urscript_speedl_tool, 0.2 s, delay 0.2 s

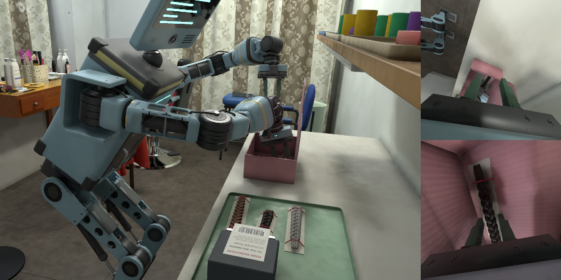R 280 461 1204, 32 94 -8, -92 33 21, 32. L 264 267 1454, 4 94 -33, 100 -3 3, 40. Base. Camera 484, 1 31 95, 100 -4 0

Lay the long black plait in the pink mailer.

speedl(in_tool([0.005, 0.001, -0.160, 0.00, 0.00, 0.00]), a=5) # right
rq_move(179) # right
speedl(in_tool([0.000, 0.000, 0.000, 0.00, 0.00, 0.00]), a=5) # left
rq_move(162) # left
set_base([0.000, 0.000, 0.00])
